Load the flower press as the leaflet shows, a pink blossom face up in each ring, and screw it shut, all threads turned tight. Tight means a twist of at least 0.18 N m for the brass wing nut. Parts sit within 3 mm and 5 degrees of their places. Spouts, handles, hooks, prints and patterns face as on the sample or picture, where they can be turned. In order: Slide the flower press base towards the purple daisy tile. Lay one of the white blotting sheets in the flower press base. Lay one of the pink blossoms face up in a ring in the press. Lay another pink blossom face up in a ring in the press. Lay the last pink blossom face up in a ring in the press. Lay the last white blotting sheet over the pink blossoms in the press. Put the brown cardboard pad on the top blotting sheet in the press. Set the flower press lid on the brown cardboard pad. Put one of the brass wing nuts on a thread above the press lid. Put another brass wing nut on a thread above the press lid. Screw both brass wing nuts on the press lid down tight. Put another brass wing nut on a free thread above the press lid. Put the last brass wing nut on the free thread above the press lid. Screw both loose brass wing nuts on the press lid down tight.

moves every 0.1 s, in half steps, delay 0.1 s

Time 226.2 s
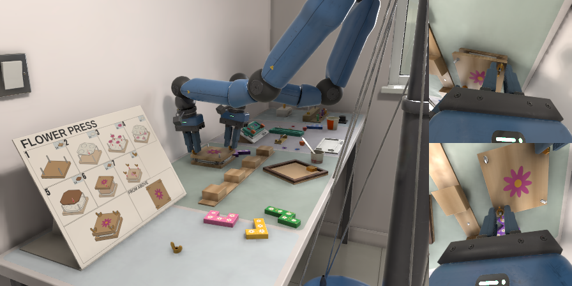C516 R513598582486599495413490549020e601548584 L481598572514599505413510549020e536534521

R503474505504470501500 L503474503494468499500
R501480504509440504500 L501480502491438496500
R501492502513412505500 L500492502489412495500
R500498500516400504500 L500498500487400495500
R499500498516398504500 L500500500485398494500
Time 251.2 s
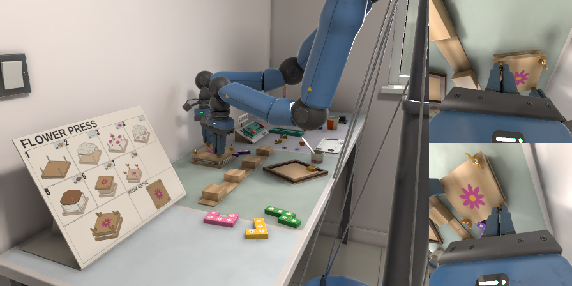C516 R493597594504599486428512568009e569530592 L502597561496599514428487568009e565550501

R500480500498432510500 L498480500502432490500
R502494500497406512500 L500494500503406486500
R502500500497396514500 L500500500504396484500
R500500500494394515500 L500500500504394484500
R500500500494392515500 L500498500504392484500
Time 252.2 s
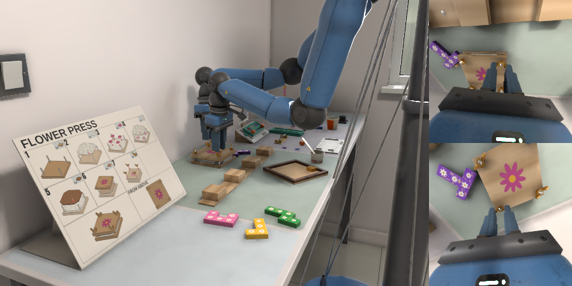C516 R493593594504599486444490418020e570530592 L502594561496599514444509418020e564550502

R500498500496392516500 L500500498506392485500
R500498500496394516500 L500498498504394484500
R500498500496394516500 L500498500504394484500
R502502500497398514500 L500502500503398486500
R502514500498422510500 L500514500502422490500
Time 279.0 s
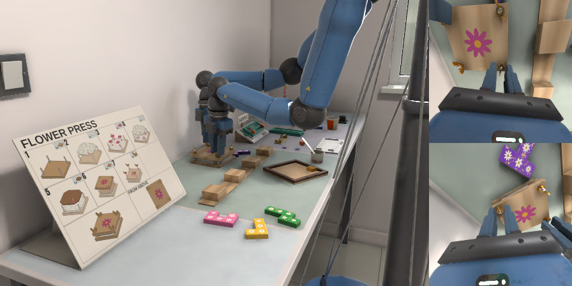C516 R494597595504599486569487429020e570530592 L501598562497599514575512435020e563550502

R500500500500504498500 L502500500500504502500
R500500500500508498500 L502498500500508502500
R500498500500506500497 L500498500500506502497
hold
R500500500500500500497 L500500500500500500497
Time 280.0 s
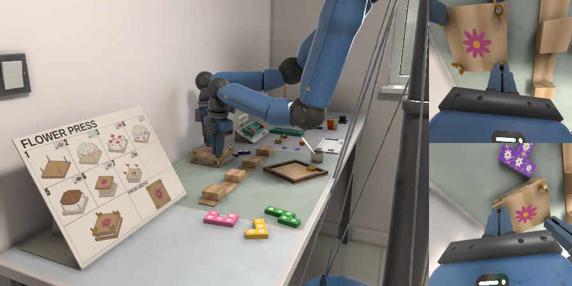C516 R493598595504599486566487426006e569530593 L501598562496599513572512432006e564550502

R500500498 L500498500
L500498500502506500500
L500498500501530504500
R500500498500500500508 L500498500498554508508
L500500500498566510500
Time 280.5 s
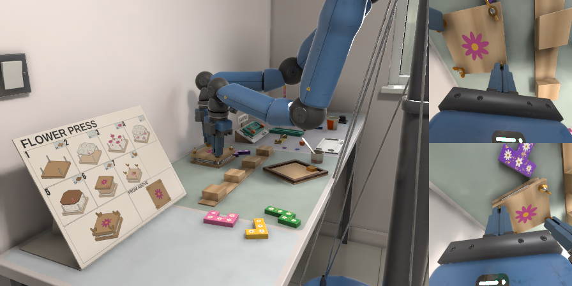C516 R493598595504599486566487426005e569530592 L501598562497599514561513422005e564550502

L502500500498564510500
L502500500498540508500
hold
hold
L500500500
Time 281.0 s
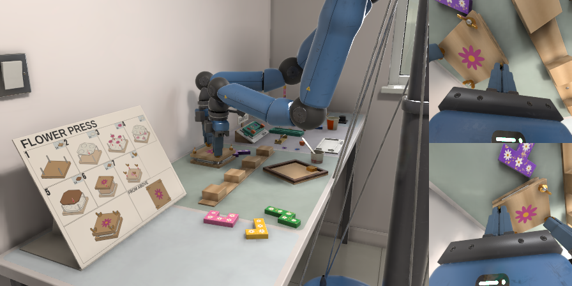C516 R493598595504599486566487426005e569530592 L501598562496599513528514405006e564550502

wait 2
L500500500500524502500
L500500500499546506500
L500500500500554508500
L500500500500552508500
L500500500499532506508
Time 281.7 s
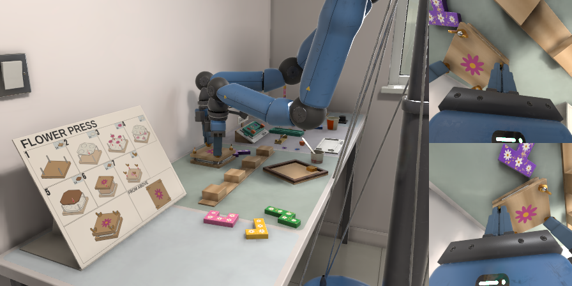C516 R493598595504599486566487426005e569530592 L501598562497599514496514401006e563550502

hold
hold
hold
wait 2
L502500500500518502500
L502500500499532506500
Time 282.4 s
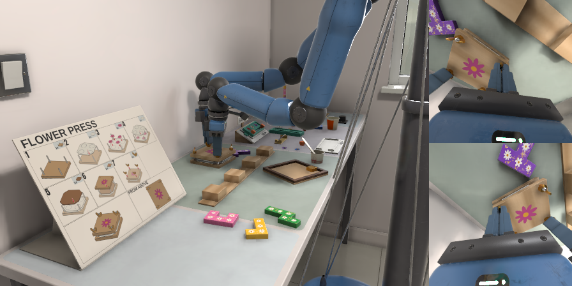C516 R493598595504599486566487426005e569530592 L501598562496599514488513402006e563550502

L500500500499538506500
L500500500500536506500
L500500500501522504500
L502500500500510502500
hold
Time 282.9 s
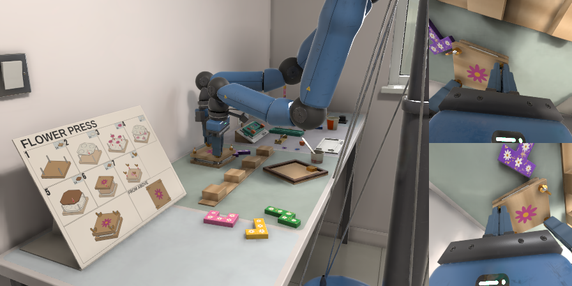C516 R493598595505599486566486426005e569530592 L501598562496599514461511408007e564550502

hold
R500500500501530496500 L502500500502486499500
R500500500502558492500 L502500500503472497500
R500500500502568490500 L500500500501480496500
R500500500504564491500 L500500500500494498508
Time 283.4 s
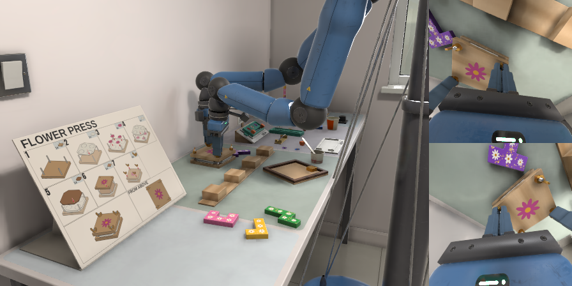C516 R494598595504599486543485411006e570530592 L501598562495599514472512405006e564550502

R500502500501540494508
R500502502500516498500
hold
hold
hold
hold
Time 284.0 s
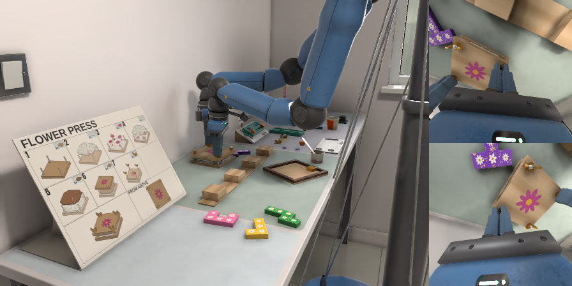C516 R494598595504599486520485403006e570531592 L501598562496599514473512405005e564550502

hold
R500502502501516496500
R500502502501532494500
R498502501501538494508
R498502501501536494500
R500502502501522496500
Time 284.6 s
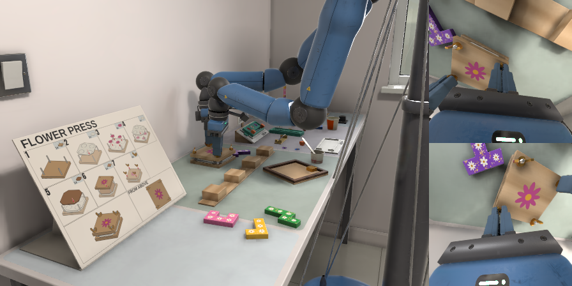C516 R494598595504599485499485401008e570530592 L501598562496599514473512405005e564550502

L502502500
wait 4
R500500500500500500500
hold
hold
hold
R500500500500500500500
hold
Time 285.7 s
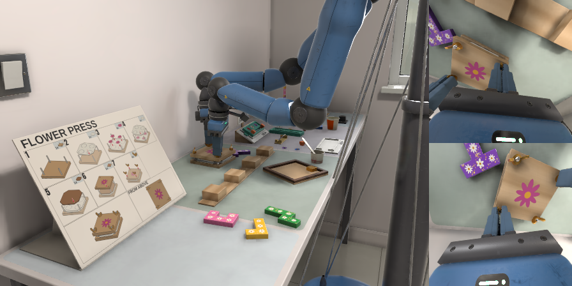C516 R494598595504599486493486401008e570531592 L501598562496599514473512405005e564550502

hold
hold
R500500502500480502510 L502500500500498498510
R500500502499462506514 L502500500500496498516
R498502501499472504500
hold
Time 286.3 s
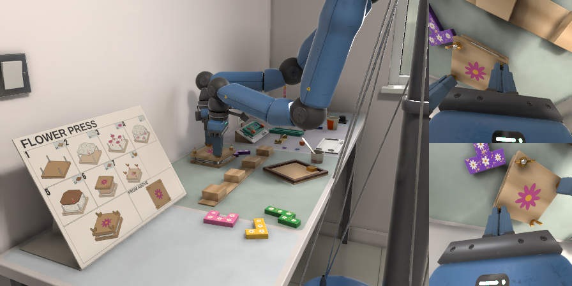C516 R494598595504599486505486401006e570531592 L501598562496599514474512404005e564550502

R500500500500498500500
R502496500 L498496500
R502480499 L498480500
R500462498 L500462500
R500454500 L502454500
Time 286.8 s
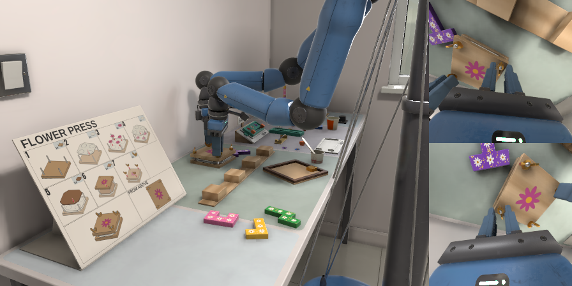C516 R493596595504599486514485402022e570531592 L501596562496599514475512404021e563550502

R502458500 L502458500
R502476500 L500476500
R500492500 L500492500
hold
hold
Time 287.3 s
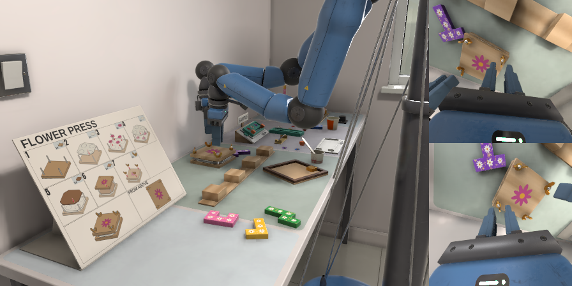C516 R494588595504599486514485402022e570531592 L501588562496599514475512404021e562549503

R507494506504496509538 L499494489501494504538
R515488514508490517500 L500488477504488509500
R526484521511484523500 L500482467507482514500
R529478526515482529500 L500478461508478517500
R530476528517480531500 L501476457510478517500
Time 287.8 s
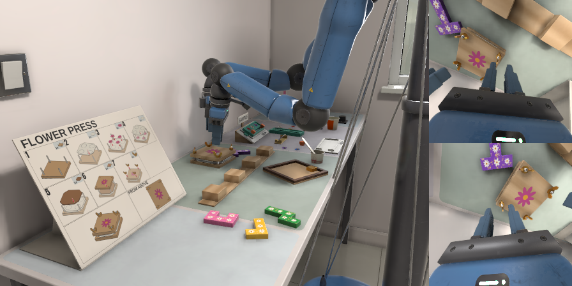C516 R496586598494599491522492403042e578537592 L501586557489598516482514403021e567551499

R530476528517480531500 L499476456511478515500
R530478528519480530500 L496478458513478516500
R528478528520482528500 L496478460513478516500
R523482522517486523500 L498482467509482513500
R516486517515490516500 L500486475506488508500
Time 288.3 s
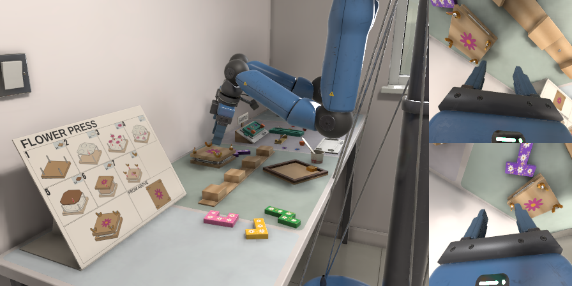C516 R504579606466594504538518409060e599548589 L500579546470593522500523403059e579553489

R508492510508494508500 L501494488503494505500
L499498498501498502500
hold
hold
hold
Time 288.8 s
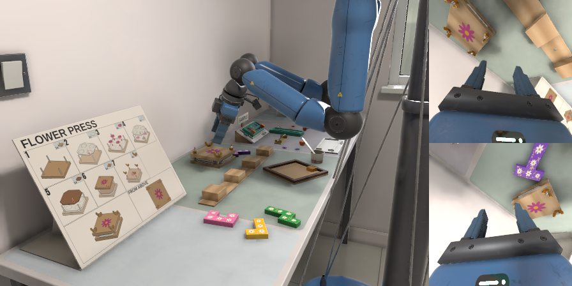C516 R507577608459591508541527413060e605549589 L500577542465591524505527404059e582553486

hold
hold
hold
hold
hold
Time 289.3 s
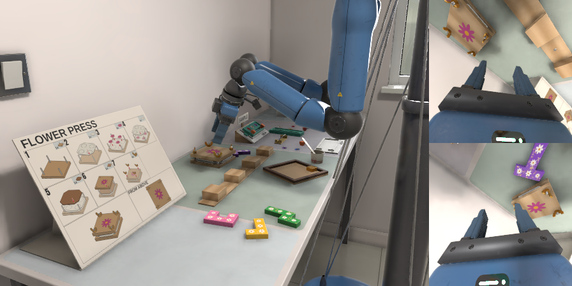C516 R507577608459591508541527413060e605549589 L500577542465591524505527404059e582553487

hold
hold
hold
hold
hold
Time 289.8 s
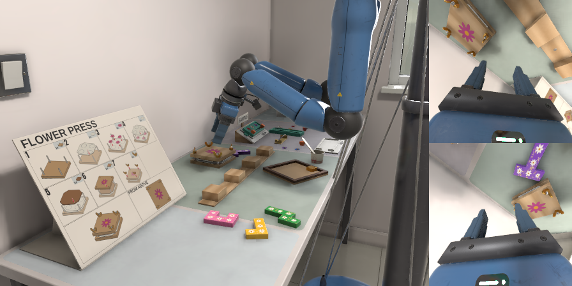C516 R507577608459591508541527413060e605549589 L500577542465591524505527404059e582553487

hold
hold
hold
hold
hold
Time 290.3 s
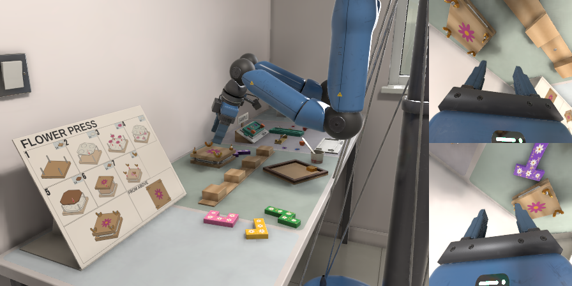C516 R507577608459591508541527413060e605549589 L500577542465591524505527404059e582553487

done
